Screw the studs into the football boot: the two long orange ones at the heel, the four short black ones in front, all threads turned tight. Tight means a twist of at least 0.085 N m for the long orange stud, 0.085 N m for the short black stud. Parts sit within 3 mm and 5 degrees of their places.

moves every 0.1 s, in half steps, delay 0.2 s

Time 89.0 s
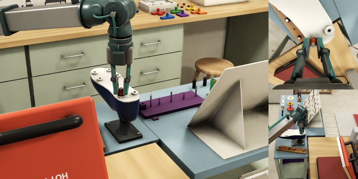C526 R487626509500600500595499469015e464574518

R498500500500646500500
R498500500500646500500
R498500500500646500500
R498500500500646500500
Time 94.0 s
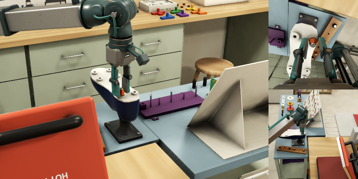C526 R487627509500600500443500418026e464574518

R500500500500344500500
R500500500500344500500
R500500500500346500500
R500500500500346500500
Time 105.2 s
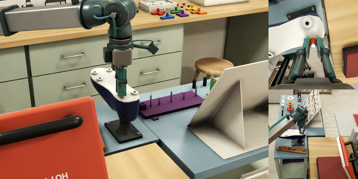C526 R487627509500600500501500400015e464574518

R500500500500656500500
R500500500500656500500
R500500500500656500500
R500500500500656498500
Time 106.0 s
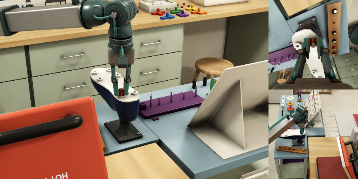C526 R487627509500600500400500508015e464575518

R500500500500656500500
R500500500500656498500
R500500500500656498500
R500500500500648498500
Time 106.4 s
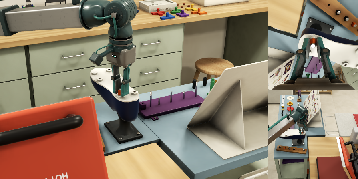C526 R487627509500600500439500579015e464575518

R500500500500610500500
hold
hold
hold
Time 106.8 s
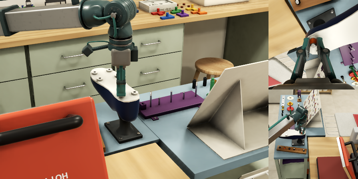C526 R487627509500600500507500600015e464575518

hold
hold
R500500500500500500510
hold
hold
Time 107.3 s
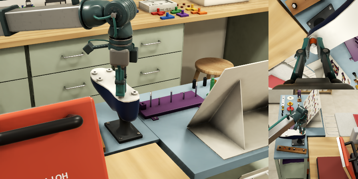C526 R487627509500600500514500599015e464575518

hold
hold
hold
R500500500500496500500
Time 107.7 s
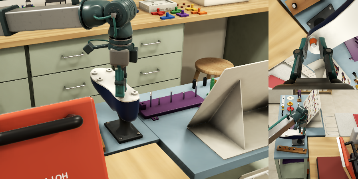C526 R487627509500600500514500599026e464575518

R500500500500474500500
R500500500500444500500
R500500500500406500500
R500500500500376500500
R500500500500356500500
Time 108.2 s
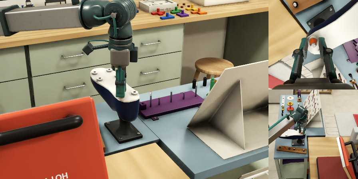C526 R487627509500600500498500600026e464575518

R500500500500348500500
R500500500500346500500
R500500500500346500500
R500500500500344500500
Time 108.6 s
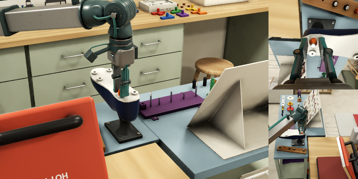C526 R487627509500600500431500572026e464575518

R500500500500344500500
R500500500500344500500
R500500500500344500500
R500500500500344500500
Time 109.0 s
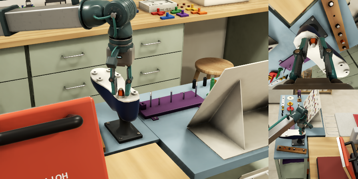C526 R487627509500600500400500497026e464575518

R500500500500344500500
R500500500500344500500
R500500500498344500500
R500500500498344500500
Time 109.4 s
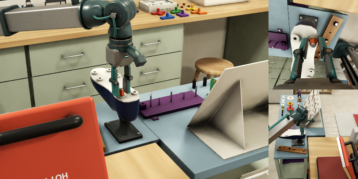C526 R487627509500600500435500424026e464575518

R500500500498344500500
R500500500500344500500
R500500500500344500500
R500500500500346500500
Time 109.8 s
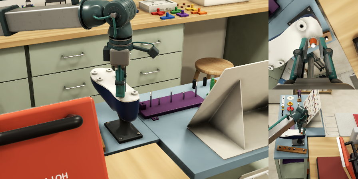C526 R487627509500600500512500401026e464575518

R500500500500346500500
R500500500500344500500
R500500500498344500500
R500500500498344500500
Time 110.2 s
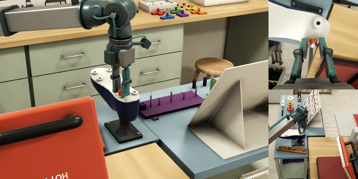C526 R487627509500600500581500442026e464575518

R500500500498352500500
R500500500500390500500
hold
R500500500500472500500
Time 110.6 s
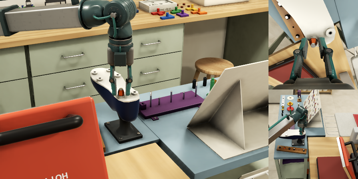C526 R487627509500600500598500519026e464575518

hold
hold
hold
R500500500500500500474
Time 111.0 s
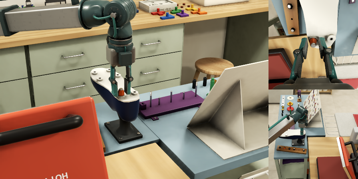C526 R487627509500600500593500538026e464575518

hold
hold
hold
hold
hold
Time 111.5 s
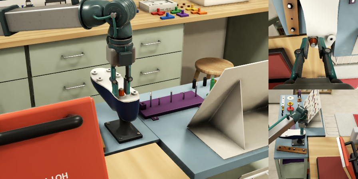C526 R487627509500600500593500538016e464575518

R500500500500506500500
R500500500500528500500
R500500500500558500500
R500500500500596500500
